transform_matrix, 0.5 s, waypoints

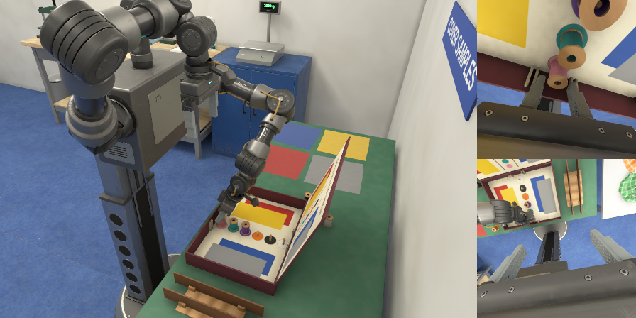R 343 -178 1362, 0 0 -100, 0 -100 0, 110. L 287 19 853, -42 -4 -90, 9 -100 0, 39. Base. Camera 699 -841 1752, -30 77 -56, 93 37 0
right matrix: 1.000 -0.002 0.003 0.343 -0.002 -1.000 0.003 -0.178 0.003 -0.003 -1.000 1.362; gripper: 0.110
left matrix: 0.901 0.088 -0.425 0.287 0.079 -0.996 -0.039 0.019 -0.427 0.001 -0.904 0.853; gripper: 0.039
base: 0.000 0.000 0.000

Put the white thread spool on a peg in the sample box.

right matrix: 1.000 -0.001 0.004 0.343 -0.001 -1.000 0.003 -0.178 0.004 -0.003 -1.000 1.362
left matrix: 0.904 0.099 -0.415 0.287 0.090 -0.995 -0.040 0.020 -0.417 -0.001 -0.909 0.884
